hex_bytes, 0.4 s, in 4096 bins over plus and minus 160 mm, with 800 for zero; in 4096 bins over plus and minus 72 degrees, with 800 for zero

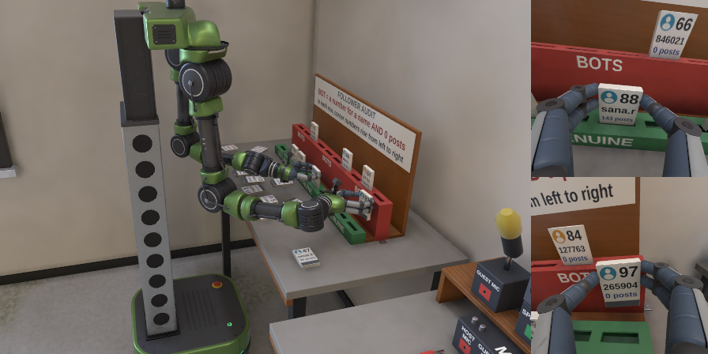R 323 685 1289, 93 9 36, 36 0 -93, 53, tips 0 -36 145, 12 35 146, -12 35 147. L 196 731 1594, 95 15 29, 30 0 -96, 53, tips 0 36 145, 12 -35 147, -12 -35 147. Base. Camera 824, 1 43 90, 100 -1 0

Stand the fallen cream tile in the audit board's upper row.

B187C990979C80180BB2B8007EB806800800800800800800800800800800800800B25800800800800800800800800800800800800
